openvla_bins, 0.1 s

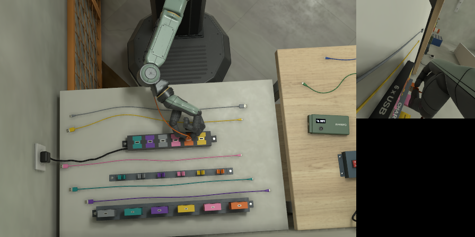R 37 71 1371, 6 99 14, 100 -6 -1, 1, tips 23 42 129, 24 70 131, 8 54 77, -14 51 68. Base. Camera 2269, 0 -20 -98

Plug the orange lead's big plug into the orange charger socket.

128 128 131 130 129 129 0 128 128 128 128 128 128 128 128 128 128 128 128 128 128 128
